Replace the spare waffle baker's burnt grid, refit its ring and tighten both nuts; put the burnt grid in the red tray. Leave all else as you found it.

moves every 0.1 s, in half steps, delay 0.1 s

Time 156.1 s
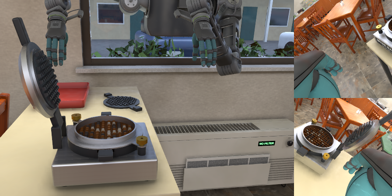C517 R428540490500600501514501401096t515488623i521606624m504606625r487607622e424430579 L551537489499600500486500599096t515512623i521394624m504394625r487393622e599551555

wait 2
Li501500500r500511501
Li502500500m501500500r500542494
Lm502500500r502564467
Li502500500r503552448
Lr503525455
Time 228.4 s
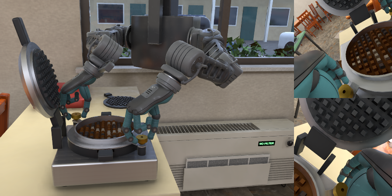C517 R450575445500600500402500481029t515524624i524568625m505569625r490542560e455528540 L500573406500600500593500536030t515476624i524431625m507431626r490460565e572545484

R500502502i500501500r500499503
R500500500500500500500 L500500500
R500500500t499500500i500496500m500496500r500499504 Lt500497500i500504500m500504500
R500500500i500495500m500495500 L500502500500498500500t500495500i500506500m500506500
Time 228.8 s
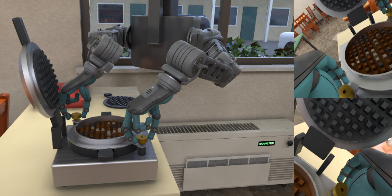C517 R449575445500600500402500481030t516524624i524569625m506569625r490541563e454528540 L500573406500600500594500535030t515476624i524431625m507431626r490460566e572545484

R500500500500496500500i500495500m500495500r500500503 L500500500500496500500
Ri500495500m500495500 L500500500500494498500t500498499i499502499m500502499
R500502500500494500500i500494500m500499500 Lt501490497i499505498m499505497r500500499
Ri500497500 L502500500500496500500t502481494i498508497m499509496r500500497
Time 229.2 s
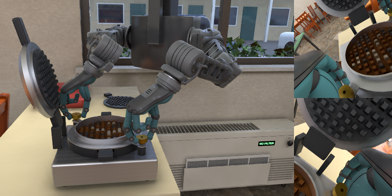C517 R449575445500600500402500479025t515523624i524563626m506563626r490540566e453528540 L500573406500600500593500538025t515475624i524435625m507434626r490460566e572545484

R502500500502494500500t501509499i499497499m500496498r500500499 L502500500500492500500t502477493i498511497m499511496
R502500500502472500500t501516496i498494497m500492496r500500497 L502500500500472500500r500500497
R502500500500444500500t501515497m500492497e406500522 L502500498500446500500r500500497e521530506
R500500500500426500500t501515496i499491497m500491497r500500497 L500500498500426500500
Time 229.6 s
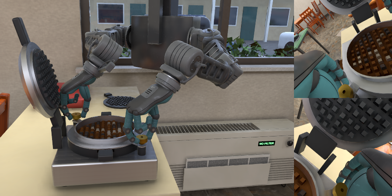C517 R449575445500600501407500464022t515526624i524563626m506563625r490540564e443528542 L500574406500600500586499551022t515472624i524435625m506435625r490460562e575548485

R500500500500414500500r500500497 L500500498500412500500r500500497
R502500498500406498500t500517495i498490497m500491496e408506543 L502500498498404500500
R502500500500400498500t500519495i498489497m499490496r500500497 L502502498498400500500m500510496r500499497
R502500500500400498500t500521494i498488496m499489495r500500497 L502500498500400500500
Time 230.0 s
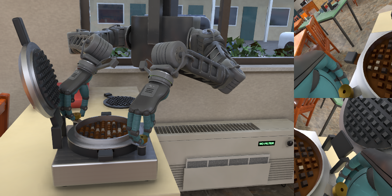C517 R449575445499600501439500421022t516526624i524563625m506563625r490541561e427529548 L500574406500600500547500588022t515472624i524435625m506435625r490460559e576551486

R502498500500406498500 L502502498500404500500
R502498500500410500500r500501497e476508518 L502502498500410500500r500499498e431470498
R502500500500412500500m500488495 L502502500500412498500
R500498500500416498500e509506496 L502502500500414498500
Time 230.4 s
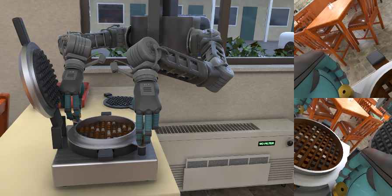C517 R450575445499600501504501400021t515527624i525563626m506563625r490541558e418532554 L500574406500600500479500598022t515473624i523435625m506436625r490459557e565549486

R500498500498432498500r500501499 L502502500500432498500i499510497r499499499
R502498500498464498500 L502502500498464498500
hold
R502498500502498500500 L502502500500500500500
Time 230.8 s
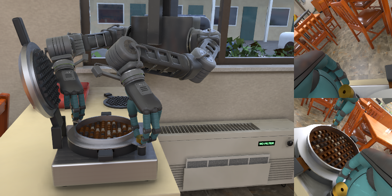C517 R450575445500600500549500413021t515527624i525563625m506563625r490542556e420534553 L500574406501600500436500577022t515473624i524436625m506436625r489457555e549542488

hold
hold
R500498500500502500500t501511497i498493498m500493497 L502502500500502500500t500488497i499506498m500505498
R500498500500510500500t500501500i500499500m500499500 L502502500500510500500t500499500i500501500m500501500
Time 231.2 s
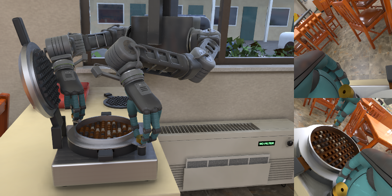C517 R450575445500600500550500413021t515527624i525563625m506563625r490542556e421534553 L500574406500600500436500577022t515473624i524436625m506436625r489457555e549542488

R500498500500536500500t500498500i500502500m500502500 L502502498500538500500t500502500i500498500m500498500
R500500500500564500500t500497500i500504500m500504500 L500502498502566500500t500503500i500496500m500496500e580532489
R500502502500580500500t501497500i500504500 L502500500502582500500i500497500m500497500
R500500500500588498500 L500498500500588500500
